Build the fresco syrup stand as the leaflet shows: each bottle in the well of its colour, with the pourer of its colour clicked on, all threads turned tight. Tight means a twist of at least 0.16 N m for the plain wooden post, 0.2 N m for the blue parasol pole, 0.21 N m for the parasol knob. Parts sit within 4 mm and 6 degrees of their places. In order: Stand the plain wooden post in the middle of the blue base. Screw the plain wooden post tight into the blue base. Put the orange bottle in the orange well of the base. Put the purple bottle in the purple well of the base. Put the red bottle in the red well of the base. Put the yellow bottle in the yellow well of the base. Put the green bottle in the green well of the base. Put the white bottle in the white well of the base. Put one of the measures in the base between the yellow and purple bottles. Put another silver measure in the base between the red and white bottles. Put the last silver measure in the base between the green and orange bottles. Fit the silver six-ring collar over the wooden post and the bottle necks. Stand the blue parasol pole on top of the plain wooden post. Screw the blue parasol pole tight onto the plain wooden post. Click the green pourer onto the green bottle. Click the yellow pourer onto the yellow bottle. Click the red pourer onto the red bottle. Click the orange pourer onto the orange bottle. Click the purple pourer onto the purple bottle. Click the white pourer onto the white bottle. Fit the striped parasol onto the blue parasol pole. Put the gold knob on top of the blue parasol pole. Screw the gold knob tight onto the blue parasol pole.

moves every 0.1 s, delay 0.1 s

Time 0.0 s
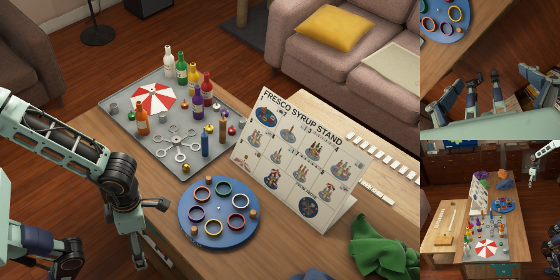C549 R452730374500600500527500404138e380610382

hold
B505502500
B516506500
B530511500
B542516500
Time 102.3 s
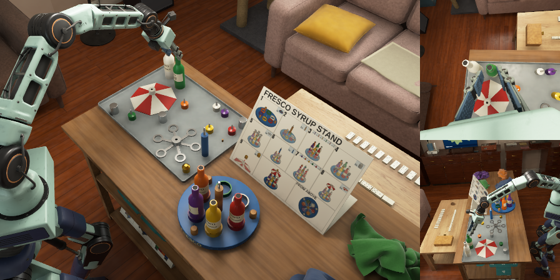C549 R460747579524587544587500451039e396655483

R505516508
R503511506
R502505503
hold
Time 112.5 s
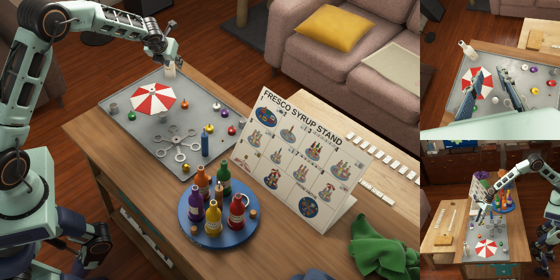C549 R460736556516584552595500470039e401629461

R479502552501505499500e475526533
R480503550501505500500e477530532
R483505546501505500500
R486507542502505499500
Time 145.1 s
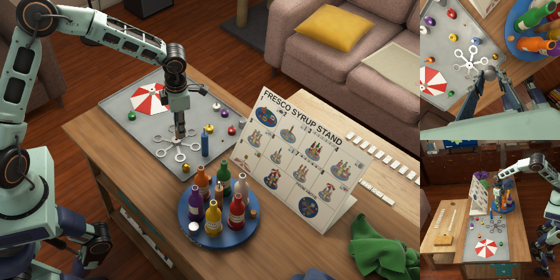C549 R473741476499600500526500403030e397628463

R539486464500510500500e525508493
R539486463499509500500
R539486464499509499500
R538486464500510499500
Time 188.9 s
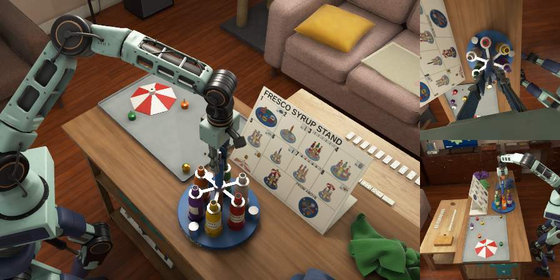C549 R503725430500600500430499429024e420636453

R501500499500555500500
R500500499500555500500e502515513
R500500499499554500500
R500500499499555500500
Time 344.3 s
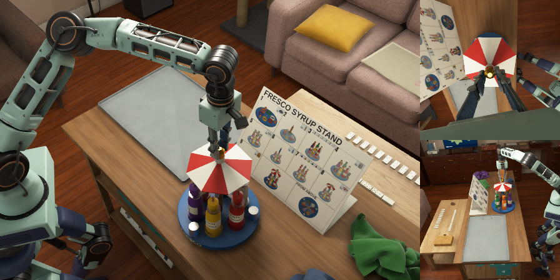C549 R503708430500600499424499435027e419636455

R500503500500553500500
R501503500500553500500e504515512
R500503500500554499500
R500503500500554499500e503516511
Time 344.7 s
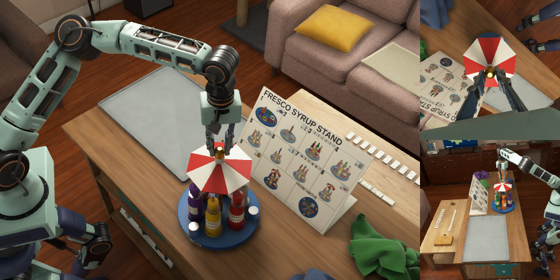C549 R503708430500600499401500511027e421642459

R500503500500553499500
R500503500500553500500
R500503500500554500500e504515509
R500503500500554500500
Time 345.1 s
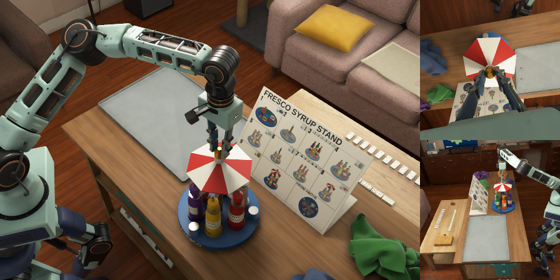C549 R503708430500600500430500571027e422646462

R500503500499555500500
R500503500500552500500e503515507
R499502500500537500500
R500502500500521500500
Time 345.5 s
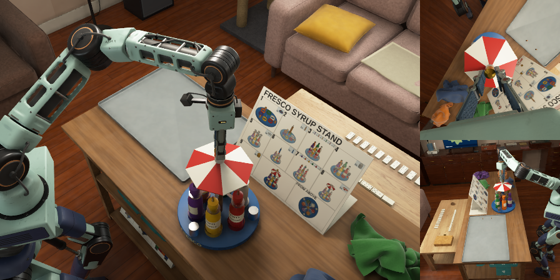C549 R503708430500600500500500600028e424652465

hold
R500502500500504500500
hold
hold
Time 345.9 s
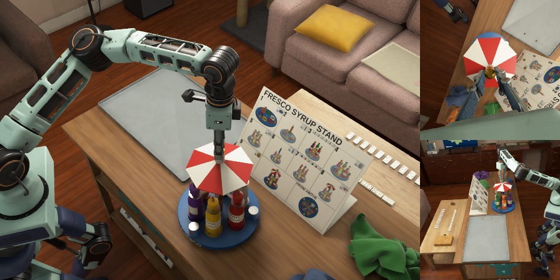C549 R503708430500600499507501600027e424653465

hold
R500502500500501500514
hold
hold
hold
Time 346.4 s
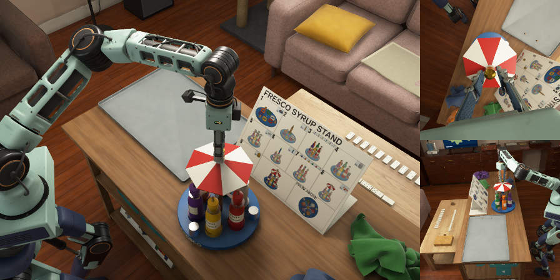C549 R503709430500600499508501600041e424653465

hold
hold
R500490500500500500522
R500480500500500500540
R496469499500501500540
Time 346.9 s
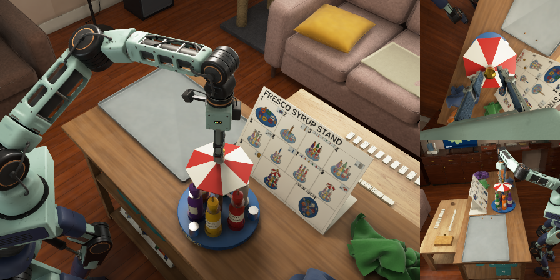C549 R503707430500600499508501600042e424652465

R489465498500500500540e494486495
R476472496500500500540e484487504
R465484494500500500540e476488512
R465492494500500500540
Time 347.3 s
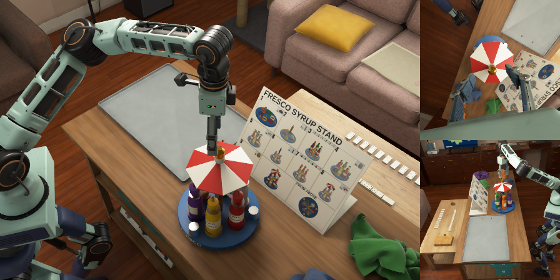C549 R498694429500600499509501600091e420646464

R471496495500500501533
R481498496
R487499497
hold
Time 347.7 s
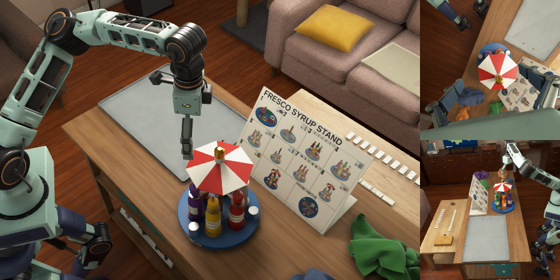C549 R485691427500600500509500600138e410643468

R498500500
hold
hold
hold
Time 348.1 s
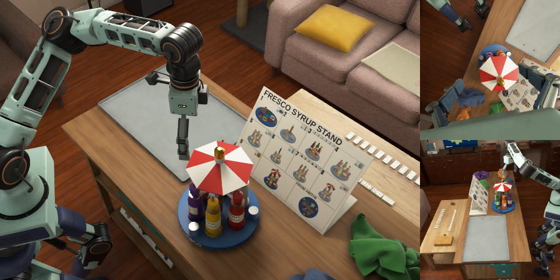C549 R483691426500600500509500600138e409642469

hold
hold
hold
hold
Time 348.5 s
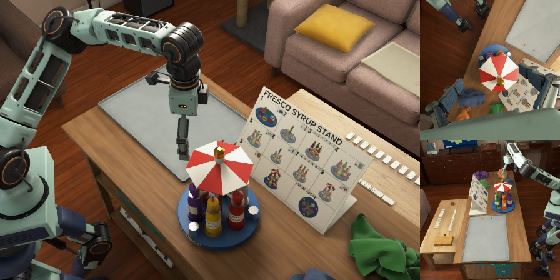C549 R483691426500600500509500600138e409642469

hold
hold
hold
hold
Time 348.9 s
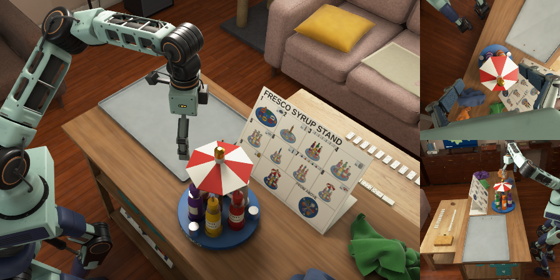C549 R483691426500600500509500600138e409642469

done
